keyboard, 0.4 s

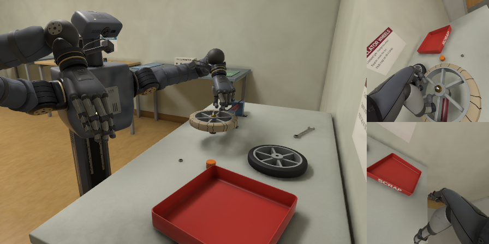R -196 212 547, 0 100 0, 66 0 -75, 96, tips 15 -12 123, 21 106 124, 4 106 125, -13 107 122, -28 104 102. L 139 301 949, 1 100 -5, -21 5 98, 17, tips 17 -24 106, 17 -70 108, 7 -43 74, -10 -40 66, -21 -39 60. Base. Camera 434, 0 35 94, 100 0 0

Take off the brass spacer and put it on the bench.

L> a6 f3 s1 x1
